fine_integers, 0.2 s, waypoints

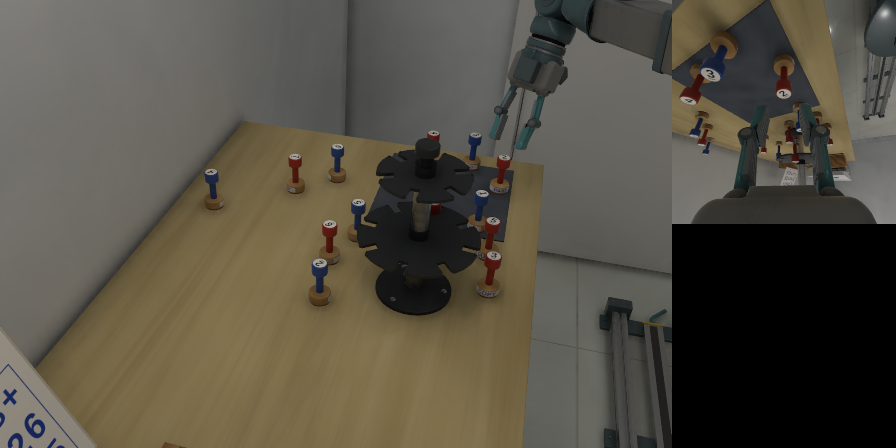R 515 -470 107, 21 37 -90, -90 44 -3, 36. Base. Camera 526 607 664, 21 -79 -58, -96 -27 1
51516,-47018,10662,-14511,23237,2937,3646,0,0,0

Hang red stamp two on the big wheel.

51615,-47006,9762,-14506,23263,2925,3646,1,-1,0
